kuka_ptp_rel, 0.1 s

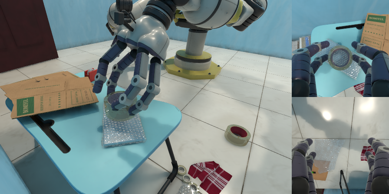R joints 81 30 -52 108 -115 115 150, 748 -215 238, 0 0 -100, -4 100 0, 202, tips 29 -117 235, 29 116 235, -29 116 235, -29 -116 235. L joints 105 11 -56 37 52 -63 100, 1280 259 349, 59 -12 -80, -19 -98 1, 80, tips 29 53 235, 29 -53 235, -29 -60 235, -29 60 235. Torso joints 24. Camera 1528 557 586, -68 -51 -53, -61 79 3

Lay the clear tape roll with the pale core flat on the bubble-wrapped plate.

L: PTP_REL {A1 -0.01, A2 -0.06, A3 0.02, A4 -0.17, A5 0.02, A6 0.09, A7 -0.10}
L: GRIP(80.6)
L: SET_middle({middle_x 0.0, middle_y 1.0, middle_z -0.5})
L: SET_ring({ring_x 0.0, ring_y -1.0, ring_z -0.5})
